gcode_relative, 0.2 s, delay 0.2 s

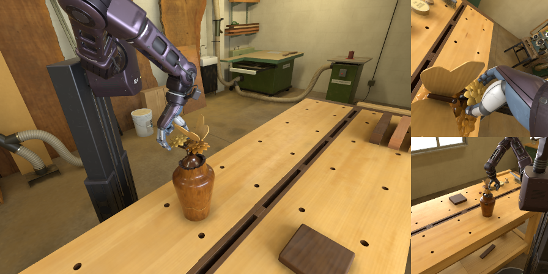R 310 -311 288, 28 7 -96, -86 -41 -29, 54, tips 13 6 105, 19 72 106, 5 72 105, -9 36 47, -18 35 43. Camera 413 -886 607, -3 88 -47, 100 1 -4

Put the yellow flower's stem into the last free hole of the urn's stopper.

G91 G1 X0.6 Y-0.3 Z-1.4 A0.0 B0.0 C0.0 S39.6
